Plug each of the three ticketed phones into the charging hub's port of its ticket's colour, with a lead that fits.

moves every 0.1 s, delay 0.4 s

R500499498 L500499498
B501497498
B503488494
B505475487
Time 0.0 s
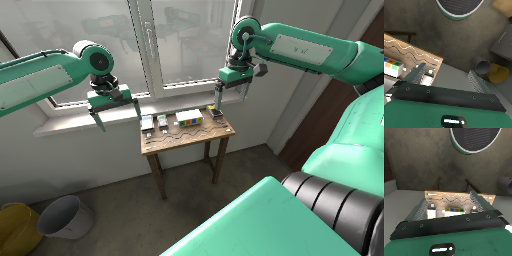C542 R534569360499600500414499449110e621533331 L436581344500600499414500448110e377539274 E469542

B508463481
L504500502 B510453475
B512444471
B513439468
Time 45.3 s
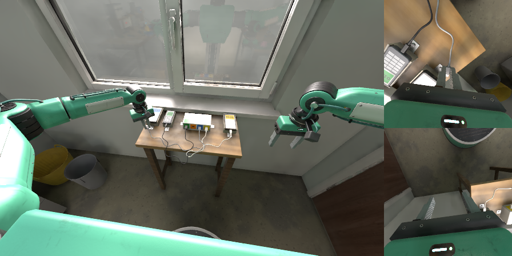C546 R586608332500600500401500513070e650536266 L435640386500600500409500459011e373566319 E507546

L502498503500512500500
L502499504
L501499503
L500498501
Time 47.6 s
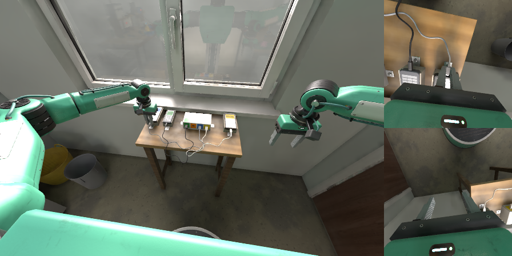C546 R586606332500600500401500513070e650536267 L438638392499600497401500513011e380567325 E507546

L500499500
L500499499
hold
hold
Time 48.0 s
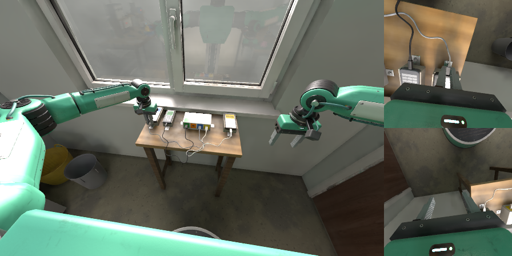C546 R586607332500600500401500513070e650536267 L438638393500600498401500513011e379567325 E507546

L501499499501500500512
hold
hold
hold
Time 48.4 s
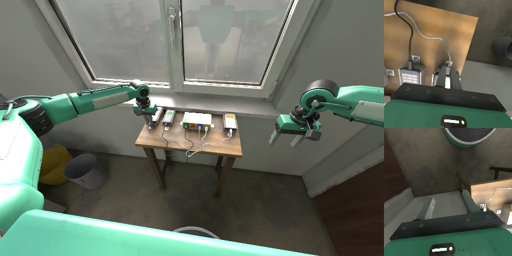C546 R586607332500600500401500513070e650536266 L438638392500600500401500513011e378566323 E507546

L499496498
L499491497
L497481493500500500540
L494471487500500500540
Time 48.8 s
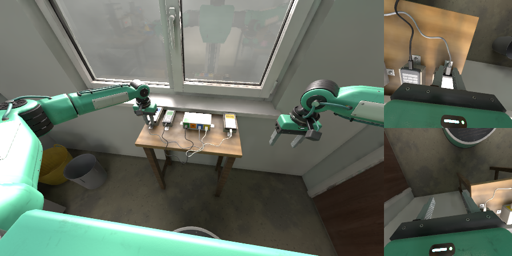C546 R586607332500600500401500513070e650536266 L438638392500600500401500513023e378566323 E507546

L489463478500500500540e482484486
L484459469500500500520e475482479
L482459466e474483477
L483465468e478489478
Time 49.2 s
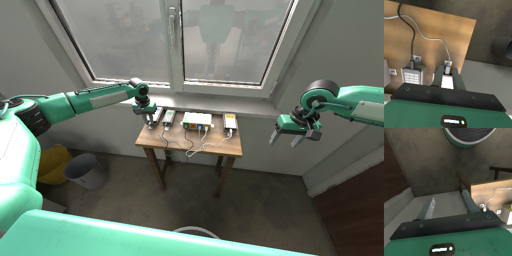C546 R586607332500600500401500513070e650536266 L438635391500600500401500513023e377565322 E507546

Re499500501 L487472475e484491483
L491481483499500500500
L495490491
L499495496
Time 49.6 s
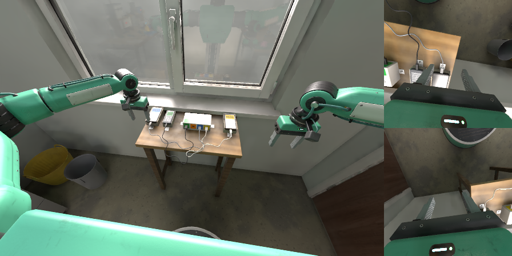C546 R586607332500600500401500513070e651536266 L432619380500600501401500513070e366559314 E507546

hold
L500499499
hold
hold
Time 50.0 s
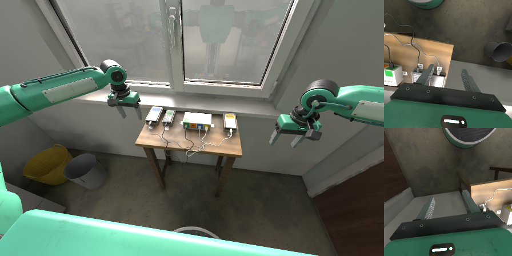C546 R586606332500600500401500513070e650535266 L428609373500600500401500513070e361555308 E507546

hold
L501499500
hold
hold
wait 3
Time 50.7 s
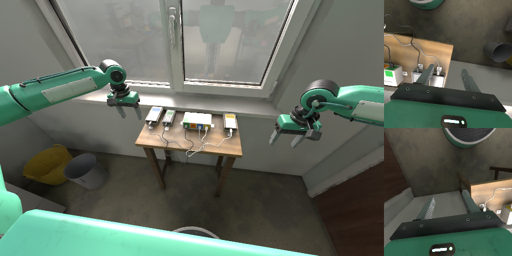C546 R586606332500600500401500513070e650535266 L428609372500600500401500513070e361555308 E507546

hold
hold
hold
hold
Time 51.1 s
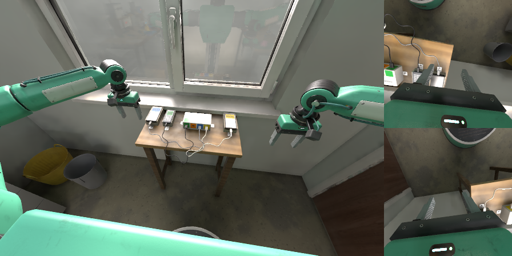C546 R586606332500600500401500513070e650535266 L428609372500600500401500513070e361555308 E507546

hold
hold
hold
hold
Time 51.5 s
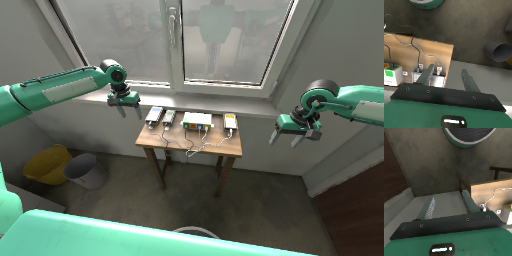C546 R586606332500600500401500513070e650535266 L428609372500600500401500513070e361555308 E507546

done
